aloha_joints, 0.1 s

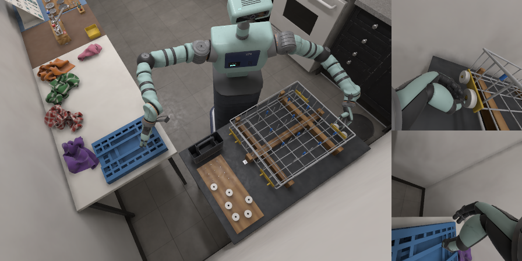R joints 86 93 -80 91 89 -81 61, 526 -532 1101, -12 -32 -94, 94 -34 0, 45, tips 13 10 105, 20 68 105, 6 68 105. L joints -12 59 15 79 133 -50 34, 417 538 910, 47 -81 -36, -76 -57 30, 5, tips 13 -31 103, 19 -49 104, 5 -49 104. Torso joints 278. Base. Camera 990 -190 2101, -45 -7 -89, 2 100 -10
[-0.212, 1.029, 0.266, 1.387, 2.316, -0.871, 0.589, 0.07, 0.013, -0.031, 0.103, 0.019, -0.049, 0.104, 0.005, -0.049, 0.104, 1.494, 1.620, -1.389, 1.588, 1.553, -1.414, 1.070, 0.56, 0.013, 0.010, 0.105, 0.020, 0.068, 0.105, 0.006, 0.068, 0.105, 0.278, 0.000, 0.000, 0.000]

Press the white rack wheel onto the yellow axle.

[-0.212, 1.032, 0.257, 1.406, 2.300, -0.851, 0.601, 0.11, 0.012, -0.026, 0.105, 0.020, -0.053, 0.105, 0.005, -0.052, 0.105, 1.494, 1.620, -1.389, 1.588, 1.553, -1.414, 1.069, 0.56, 0.013, 0.010, 0.104, 0.020, 0.068, 0.105, 0.006, 0.068, 0.105, 0.278, 0.000, 0.000, 0.000]
